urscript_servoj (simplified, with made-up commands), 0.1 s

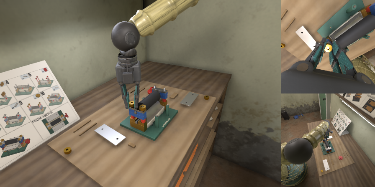R joints 119 33 50 98 -67 -66 -62, 777 -157 143, 0 0 -100, -92 -39 0, 20. Torso joints 608. Base. Camera 519 302 464, 38 -79 -48, -91 -40 -5
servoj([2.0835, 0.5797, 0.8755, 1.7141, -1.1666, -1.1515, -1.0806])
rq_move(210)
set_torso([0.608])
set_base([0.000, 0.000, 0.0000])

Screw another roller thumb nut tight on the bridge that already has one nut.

servoj([2.1203, 0.5554, 0.8191, 1.7147, -1.1241, -1.1118, -0.6302])
rq_move(231)
set_base([0.000, 0.000, 0.0001])
